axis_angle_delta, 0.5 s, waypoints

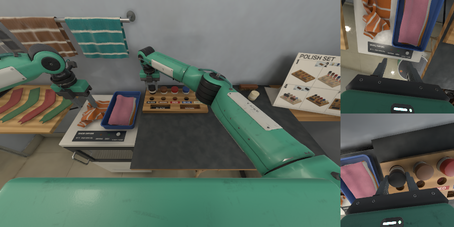R 713 121 910, 0 0 -100, 0 -100 0, 46. L 477 382 1009, 0 0 -100, 0 -100 0, 58. Base. Head 0 52. Camera 131 3 1392, 61 0 -79, 0 -100 0

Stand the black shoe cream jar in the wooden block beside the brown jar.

right position: 0.0 0.1 -0.5; rotation: 0.15 0.98 0.15 0.1; gripper: 4.0
left position: 0.0 0.0 0.0
base: 0.0 0.0 0.0
